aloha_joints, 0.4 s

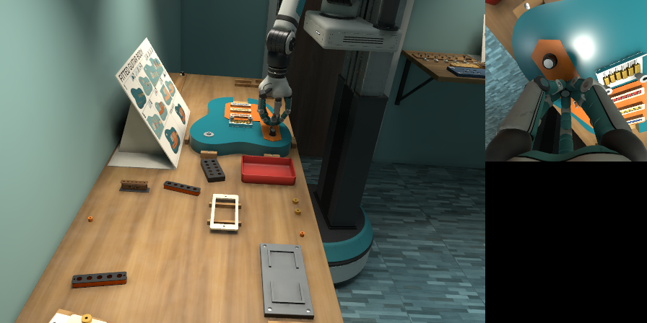R joints -55 47 103 0 30 140, 359 428 76, 0 0 -100, 8 -100 0, 13, tips 0 -14 146, 12 -4 146, 8 11 147, -9 12 146, -15 -5 146. Torso joints 830. Base. Camera 600 1634 600, -11 -87 -49, -99 9 7
[-0.959, 0.817, 1.804, 0.004, 0.519, 2.449, 0.08, 0.000, -0.014, 0.146, 0.012, -0.004, 0.146, 0.008, 0.011, 0.147, -0.009, 0.012, 0.146, -0.015, -0.005, 0.146, 0.830, 0.000, 0.000, 0.000]

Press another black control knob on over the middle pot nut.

[-0.959, 0.832, 1.801, 0.003, 0.506, 2.449, 0.00, -0.001, -0.002, 0.139, -0.002, 0.003, 0.137, -0.002, -0.005, 0.136, -0.001, -0.004, 0.135, 0.003, 0.001, 0.135, 0.830, 0.000, 0.000, 0.000]
